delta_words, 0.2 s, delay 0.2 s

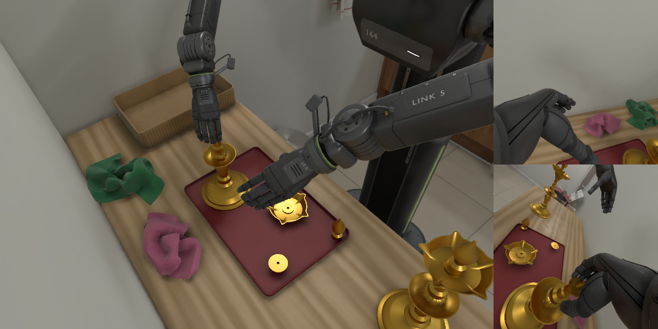R -128 615 662, -3 100 0, 17 1 -99, 40, tips 13 13 105, 18 66 105, 3 66 105, -10 66 102, -23 68 91. L -11 518 428, -42 77 48, 75 0 66, 81, tips 13 10 103, 18 -89 104, 3 -89 105, -11 -90 102, -24 -88 86. Base. Camera 1696, -6 75 66, 100 8 0

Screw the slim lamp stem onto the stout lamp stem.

R up 7 tipaway 1 ccw 53 tipright 1 open 1t500500500i500500500m500500500r500500500 L left 1 away 1t500500500 B500500500
